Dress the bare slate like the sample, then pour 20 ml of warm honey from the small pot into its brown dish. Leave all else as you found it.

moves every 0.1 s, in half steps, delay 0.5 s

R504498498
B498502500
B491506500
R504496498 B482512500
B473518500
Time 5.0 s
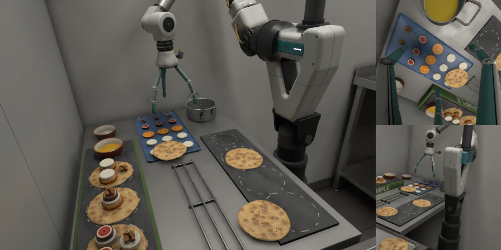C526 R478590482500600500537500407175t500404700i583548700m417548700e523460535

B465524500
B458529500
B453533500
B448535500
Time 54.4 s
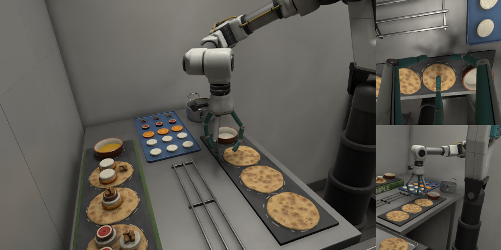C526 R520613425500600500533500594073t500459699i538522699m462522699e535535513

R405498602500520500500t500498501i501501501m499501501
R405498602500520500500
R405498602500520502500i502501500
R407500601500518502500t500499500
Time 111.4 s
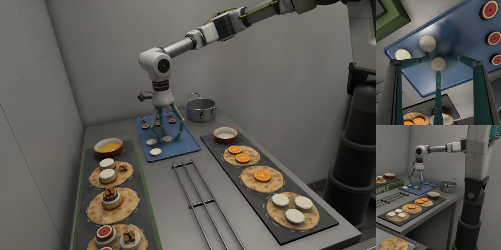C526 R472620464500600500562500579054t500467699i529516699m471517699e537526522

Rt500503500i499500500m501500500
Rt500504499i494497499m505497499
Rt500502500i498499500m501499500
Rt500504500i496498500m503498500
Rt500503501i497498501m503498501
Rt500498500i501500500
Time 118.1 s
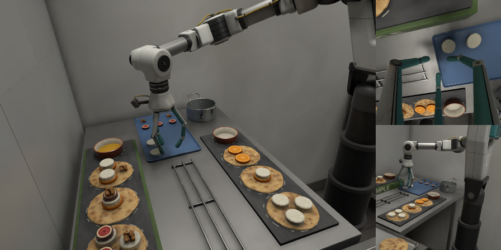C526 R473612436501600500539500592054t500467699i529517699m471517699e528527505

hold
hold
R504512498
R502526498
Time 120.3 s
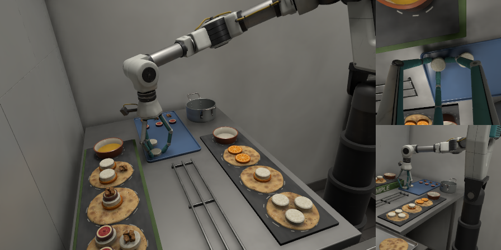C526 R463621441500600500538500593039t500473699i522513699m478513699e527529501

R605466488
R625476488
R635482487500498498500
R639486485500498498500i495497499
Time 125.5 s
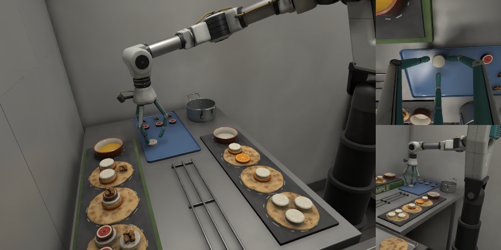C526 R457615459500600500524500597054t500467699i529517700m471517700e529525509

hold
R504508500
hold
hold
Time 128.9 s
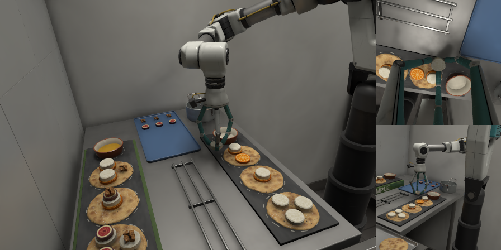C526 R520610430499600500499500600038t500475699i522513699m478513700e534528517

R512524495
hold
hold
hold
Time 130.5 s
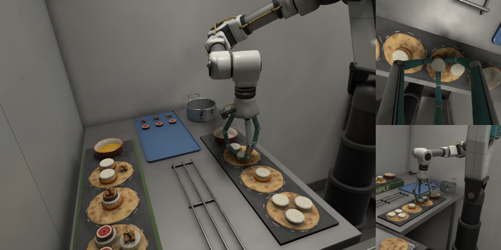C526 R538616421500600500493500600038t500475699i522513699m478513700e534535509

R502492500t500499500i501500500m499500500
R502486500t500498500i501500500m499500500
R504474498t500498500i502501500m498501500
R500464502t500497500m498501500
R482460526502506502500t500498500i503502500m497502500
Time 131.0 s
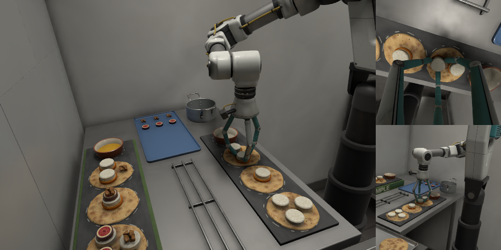C526 R538616421500600500493500600038t500474699i521513699m478512699e534535509

R461464554500514502500
R442474582500522500500i502501500
R429486599500530500500t500499500m500501500
R422496608500536500500
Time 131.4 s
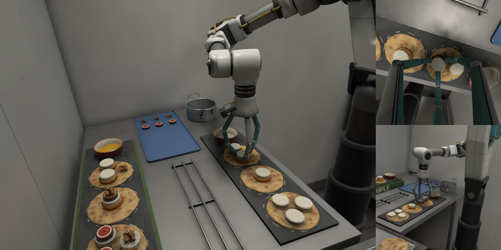C526 R538614421500600500493500600042t500472699i523513699m476513700e533535509

R420500610500540500500
R420502610500544500500
R420502610500546500500
R420502608502546502500
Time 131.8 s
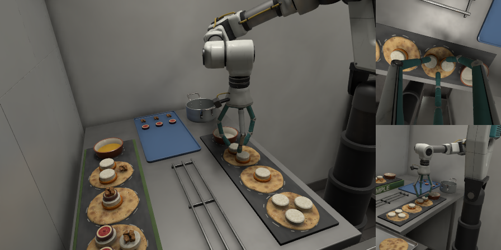C526 R534609426500600500497500600047t500470699i526515699m473514700e535530516

R420502606500548502500
R422502606500548502500
R424502606500548500500
R422502608500546502500
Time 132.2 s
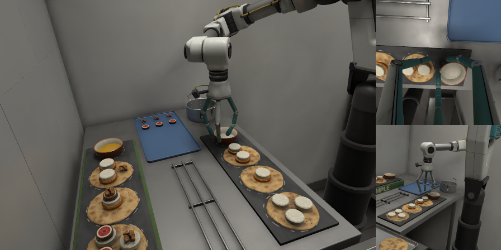C526 R519608445500600500520500598048t500469699i526515699m474515700e542523530

R420500608500546502500
R420502610502546502500
R420502610502544502500e509482513
R422502608500542500500
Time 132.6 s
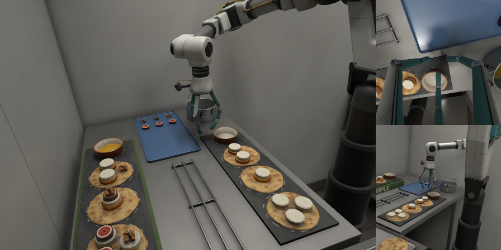C526 R506609462500600500545500589048t500469699i526515699m474515700e548518539

R424504604500536502500
R433506593500530502500
R445512578500524502500
R461518556
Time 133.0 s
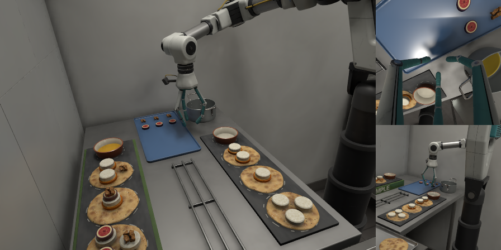C526 R493610480500600500566500575048t500469699i526515699m474515700e552515543

R475524537502510500500
R488518519
hold
R502502500500500502500
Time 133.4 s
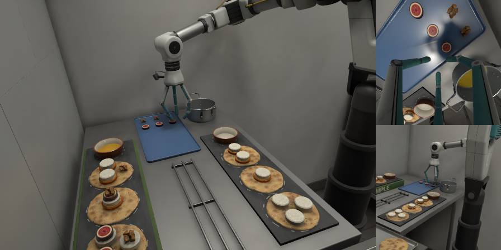C526 R480611497500600500581500559048t500469699i526515699m474515700e552514544

hold
hold
hold
R502510498
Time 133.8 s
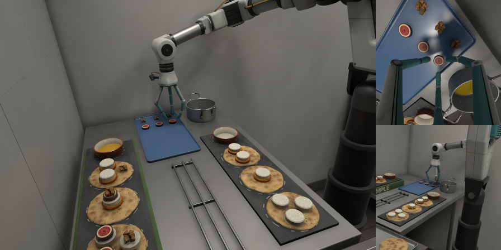C526 R474615505500600500585500553048t500469699i526515699m474515700e551515543

R504522498
R504528496
R504526496
hold
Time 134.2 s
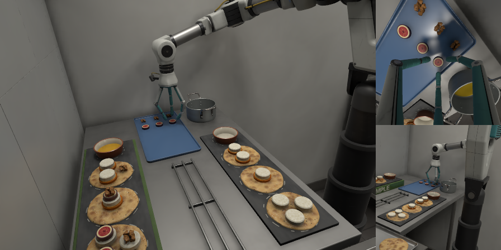C526 R474615505500600500585500553048t500469699i526515699m474515700e551515543

hold
R504500500
hold
hold
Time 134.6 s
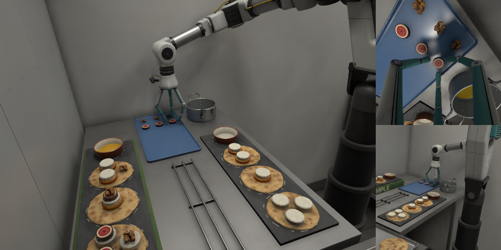C526 R474618505500600500585500553048t500469699i526515699m474515700e551517542

hold
hold
hold
R504496498
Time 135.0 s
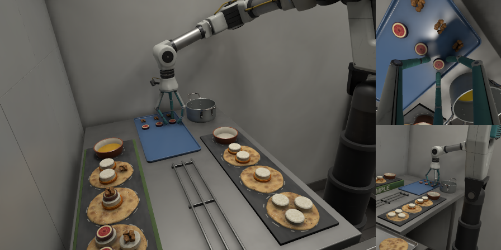C526 R474621504500600500585500553048t500469699i526515699m474515700e550517541

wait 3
Rt500505500i496497500m505497500
Rt500510500i491495500m510494500
Rt500511500i490494500m510494500
Rt500502500i497498500m503498499
Rt500502499i496498498m505498498
hold
R505486493t500505499i494497499m506497499
R511470485
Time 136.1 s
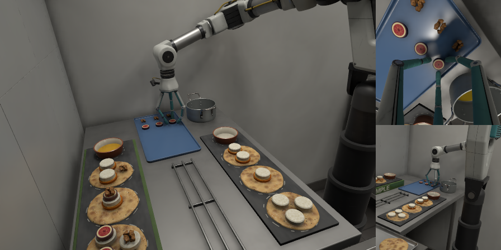C526 R474621504500600500585500553038t500474699i522513699m478512700e550517542

R523458464
R542460434
R557468404
R567478385
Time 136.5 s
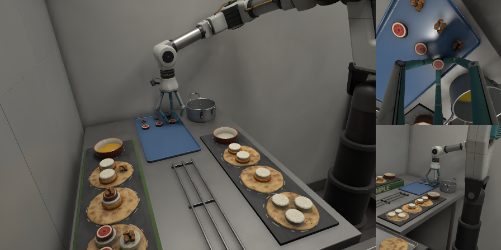C526 R474621504500600500585500553031t500478699i519511699m482510699e550517542

R571484377
R574488374
R574490374500498498500
R574490374
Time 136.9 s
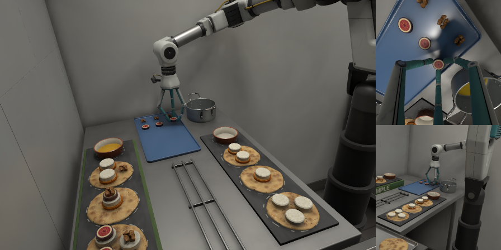C526 R477616500499600500585500553029t500479699i519511700m482510699e551516543

R574490374
R575490376e468524457
R575490376e465524451
R575490376
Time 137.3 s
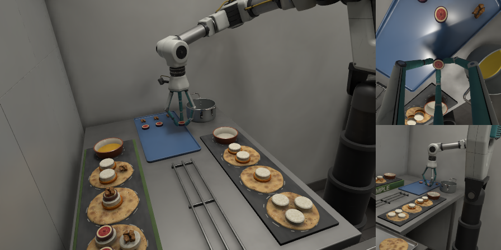C526 R487613481499600500585500553029t500479699i518511700m483510699e550517541

R574490374500498500500
R574490374i495496498m504496498
R574490374
R575490376
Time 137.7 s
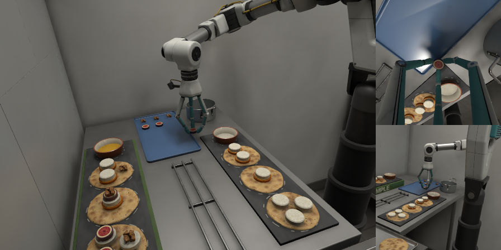C526 R499612462500600500584500554029t500479699i518511700m483510699e545521535

R574490374
R572490375500498500500
R574490374
R573490377
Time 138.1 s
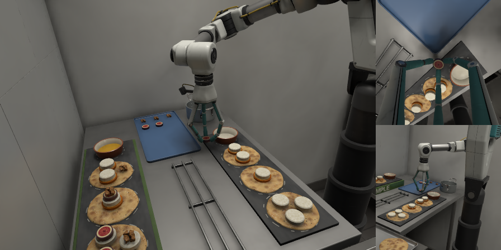C526 R511611442500600500584500554028t500479699i518511699m483510699e539526525

R575492376
R575492376i497497498m503497499
R575492376
R574490374498498500500
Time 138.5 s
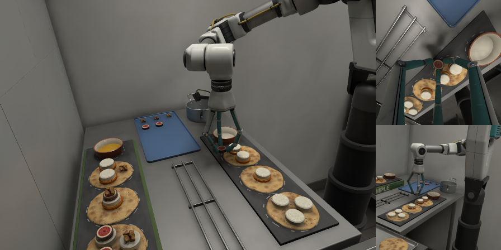C526 R522610422500600500584500555028t500478699i518510699m483509699e533533509

R573492379
R569496383
R563506398
R550518417
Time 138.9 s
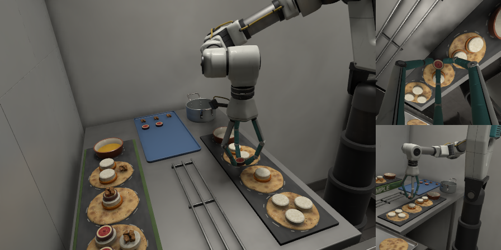C526 R534609402500600501583500555028t500478699i518510699m483509699e529539490

R535528442
R521534470
R509528487
R504518498
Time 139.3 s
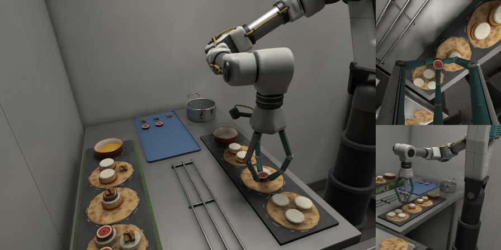C526 R545608383500600500583500556028t500479699i518510698m483509699e529543469

hold
hold
hold
hold
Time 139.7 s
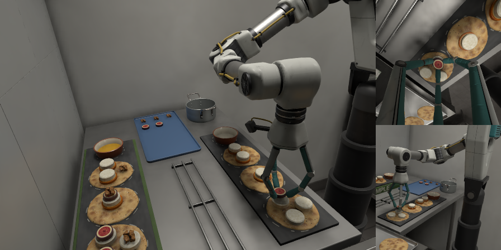C526 R552612372500600500583500556028t500479699i518510698m483509699e532545458

hold
R504496498i497498500m503498500
Rt500501500i499499500m501499500
R504492498t500499500i501500500m499500500
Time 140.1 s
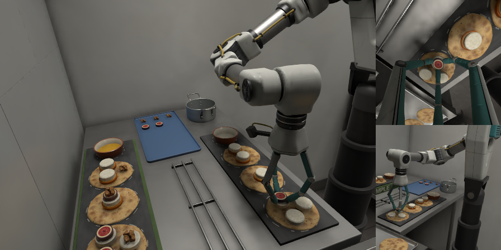C526 R552614372500600500583500556028t500479699i518510698m483509699e532546458

R502488498t500498500i501501499m499501499
R502478500t500498500i502501500m498501500
R498468504t500497500i502501500m498501500
R483464528t500495500i505503500m494504500
R461466558t500494500i506504500m493504500
R440476586502498500500i505503501m495504500
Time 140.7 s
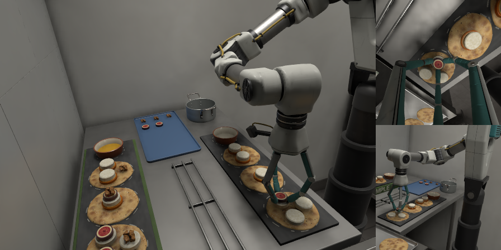C526 R552614371500600500583500556030t500478699i519510699m482509700e532546458

R428488605
R422498612t500499500i501501501
R421502616500498500500
R421504616
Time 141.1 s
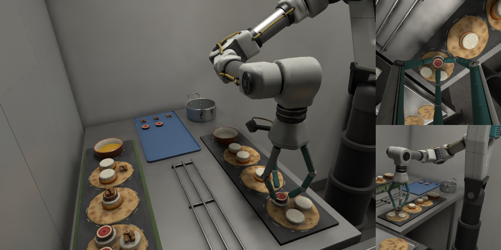C526 R551610372500600500583500556037t500474699i521512699m479511699e531545459

R421502616500496502500
R421502616
R421504616502496500500
R421504616502496500500
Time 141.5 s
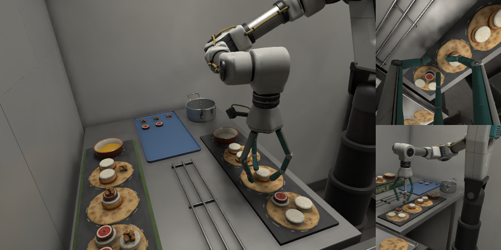C526 R540608387500600500582500557048t500470699i527515699m474515699e528541475

R419504616
R419502616
R419502616500496500500
R421502616
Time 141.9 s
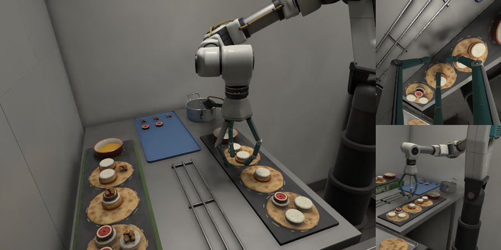C526 R527608406500600500582500558048t500469699i527515700m474515699e529536495

R421504616500496502500
R419504616
R421504616500496502500
R421502616
